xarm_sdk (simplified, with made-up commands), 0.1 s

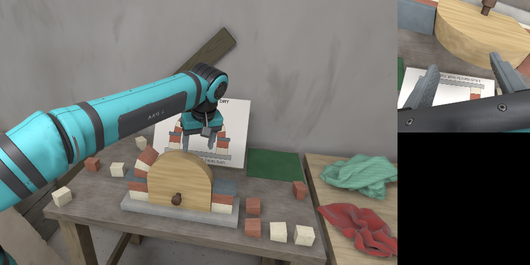R 439 -318 272, 23 7 -97, -25 97 1, 70. Base. Camera -253 -265 696, 88 -7 -48, -7 -100 2
arm.set_servo_cartesian([439.2, -318.2, 272.1, 179.2, 13.8, -165.6])
arm.set_gripper_position(538)
base.move(0.0, 0.0, 0.0)

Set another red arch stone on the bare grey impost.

arm.set_servo_cartesian([417.6, -368.6, 253.0, 179.7, 8.3, -186.8])
